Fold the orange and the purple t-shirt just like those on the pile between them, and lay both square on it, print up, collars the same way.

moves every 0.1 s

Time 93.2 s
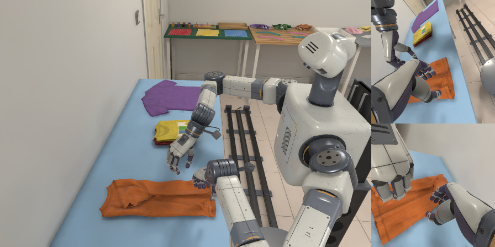C534 R496679437500600498419499442033t515523624i521571625m504571625r487572622l473574609e533634534 L521683411500600500528500404044t515483624i521423625m504423625r487423622l472421609e546646308

B500536500
B500519500
hold
hold
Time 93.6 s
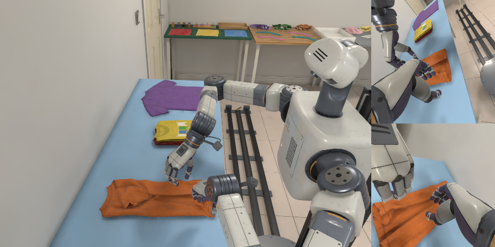C534 R495679426500600499419500442033t515523624i521571625m504571625r487572622l473574609e532634523 L520683400500600500528501404044t515483624i521423625m504423625r487423622l472421609e545646298

hold
hold
hold
hold
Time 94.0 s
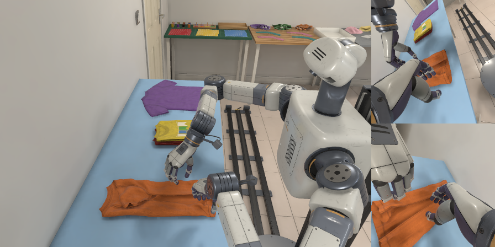C534 R495679427500600499419499442033t515523624i521571625m504571625r487572622l473574609e532634524 L520683401500600500528500404044t515483624i521423625m504423625r487423622l472421609e545646299

hold
hold
hold
hold
